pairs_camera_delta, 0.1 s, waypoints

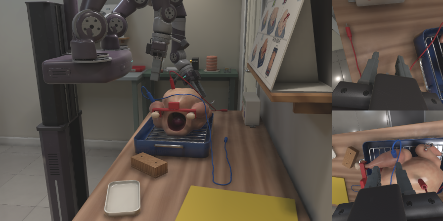R -39 -120 1116, -16 98 14, 7 -13 99, 34. L 163 -70 1459, 47 86 -20, -55 12 -83, 37. Base. Camera 1283, -2 -96 -27

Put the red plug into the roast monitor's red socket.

R: position x=+22 y=-15 z=-41 rotation rx=+0.4 ry=+10.8 rz=+0.5 | L: position x=+49 y=+14 z=+33 rotation rx=+2.8 ry=-11.5 rz=-7.2 | base forward=+0 left=+0 turn_left=+0.0
